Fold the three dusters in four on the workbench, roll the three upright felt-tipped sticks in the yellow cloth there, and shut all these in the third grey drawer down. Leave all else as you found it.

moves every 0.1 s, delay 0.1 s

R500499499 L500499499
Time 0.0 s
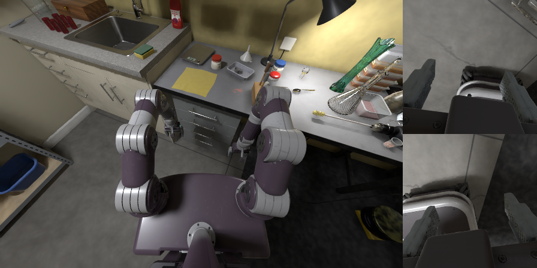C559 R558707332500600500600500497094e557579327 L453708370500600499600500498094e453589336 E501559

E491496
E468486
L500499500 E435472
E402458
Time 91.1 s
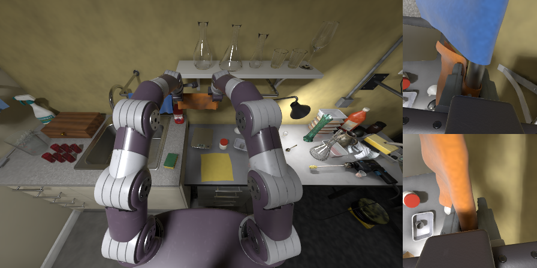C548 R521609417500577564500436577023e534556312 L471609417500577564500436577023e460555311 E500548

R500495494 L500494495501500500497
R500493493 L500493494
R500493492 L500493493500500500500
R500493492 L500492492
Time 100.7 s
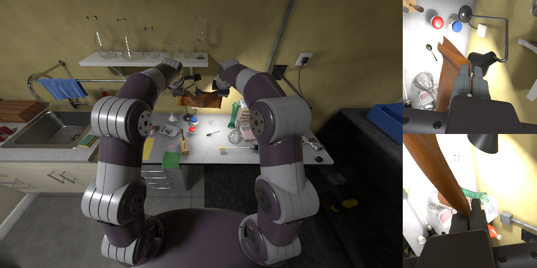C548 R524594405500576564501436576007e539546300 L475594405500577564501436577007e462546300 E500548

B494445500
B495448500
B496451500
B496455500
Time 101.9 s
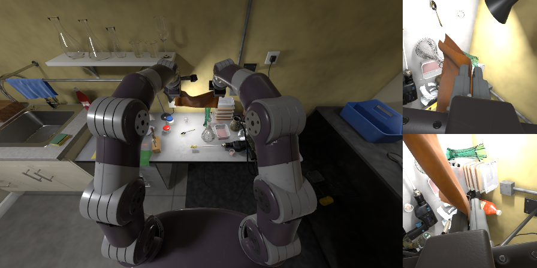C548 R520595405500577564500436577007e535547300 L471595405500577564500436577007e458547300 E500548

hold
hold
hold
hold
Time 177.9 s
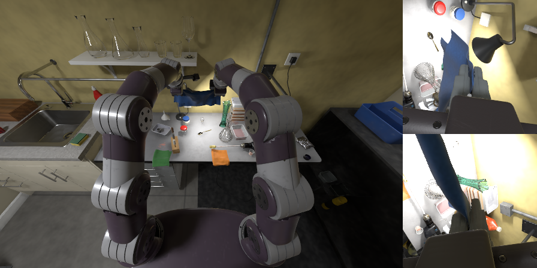C548 R522595407501577564500436577007e540548302 L474595407500576565500435576007e464546302 E500548

hold
hold
hold
hold
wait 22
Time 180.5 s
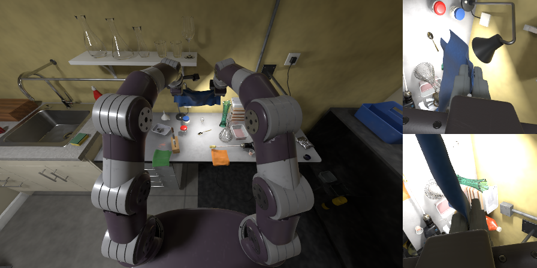C548 R522595407500577564500436577007e540548302 L474595407500576565500435576007e464546302 E500548

hold
hold
hold
hold
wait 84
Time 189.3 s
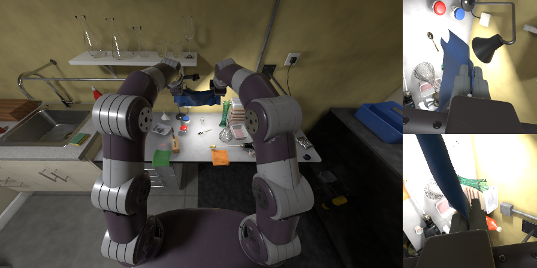C548 R522595407500577564500436577007e540548302 L474595407500576564500436576007e464546302 E500548

hold
hold
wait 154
R501502490501496500500 L502502491501502500500
R499504481501492500500 L502504482501505500500
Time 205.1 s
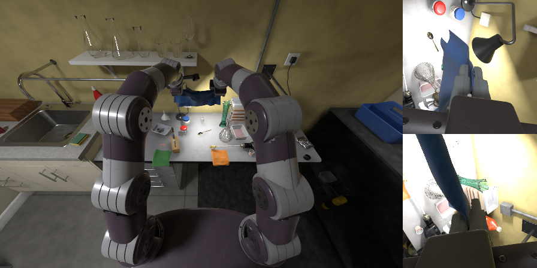C548 R522595407500577564500436577007e540548302 L474595407500576565500435576007e464546301 E500548

R498507472502488501500 L502506472501507500500
R497511467502486501500 L502510467502508500500
R497517466502488500500 L502517467502506500500
R498524469501492500500 L502524470501504500500
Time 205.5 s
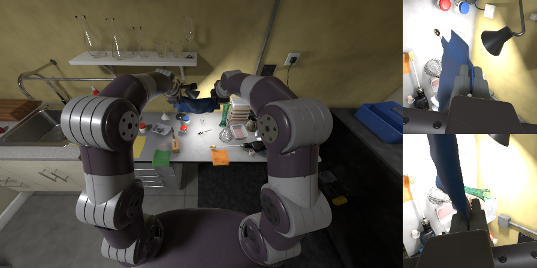C548 R520599395488574566487433573007e543542292 L473599395507574567508433574007e462541292 E500548

R499531474501495501500 L502531473501502500500
R500538477501497501500 L502537475501501499500
R501542481502498501500 L504541479502500499500
R503542485503498500500 L506543484502500500500
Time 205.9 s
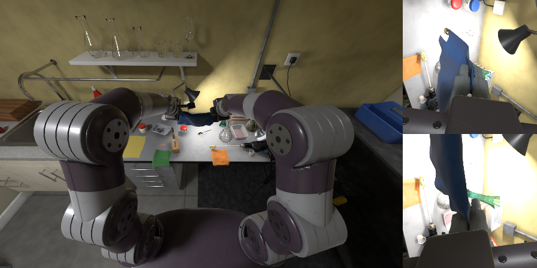C548 R518613384484572567482431570007e544541285 L473613384511572569510431571007e460538284 E500548

R505543491503499501500 L505543491503499500500
R503543496503499502500 L502543497504498500500
R502544498504498502500 L503543499504498501500
R502544498505498502500 L502543499505499501500
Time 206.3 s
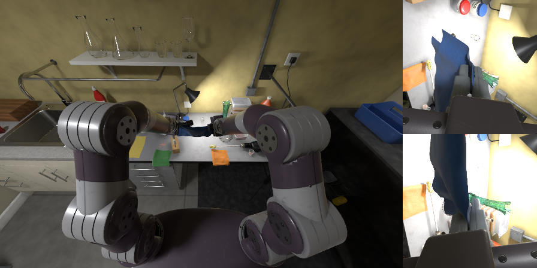C548 R516632381482569571482427566007e542545289 L470632382510568572508427568007e460542290 E500548

R502543499505498502500 L501543499506499500500
R501542500506499502500 L501542500507499499500
R501540503508502502500 L502541503508500499500
R502539506509504502500 L502540507509501499500
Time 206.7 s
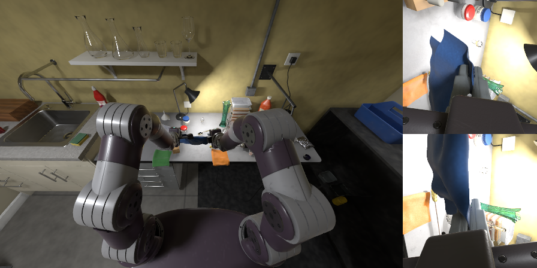C548 R514650380478562575483422560007e539554300 L469650382509562578507421561007e462552303 E500548

R503537511510508502500 L501538514510501499500
R504536516511511503500 L501537521511501498500
R505534519512513502500 L502536524512501498500
R506533519513514501500 L502535525513501498500
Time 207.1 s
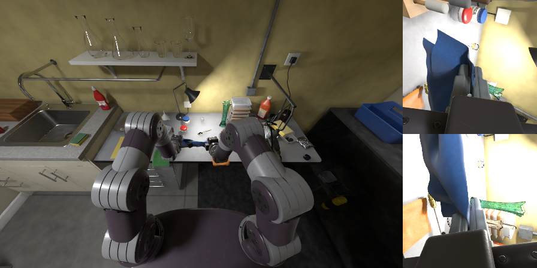C548 R515666386486549586493413549006e533571312 L468667390510550586506413549007e463569317 E500548

R506532519513513500500 L502534525513501498500
R506530519513512500500 L502533524513501498500
R506527518512511500500 L502529523512501498500
R506523517511510500500 L502525521511500499500
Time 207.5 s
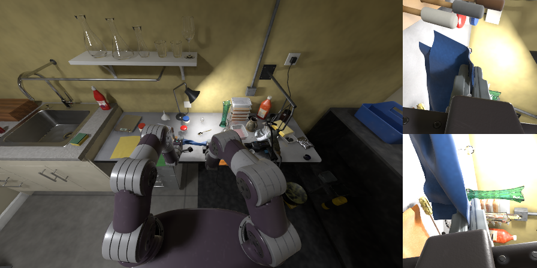C548 R516680394502533595501405533006e525593319 L468682401512532594504405532007e462593328 E500548

R505518513509508499500 L503519517509500499500
R505513509506506499500 L504513512506501499500
R504506505504503500500 L503507506503501499500
hold
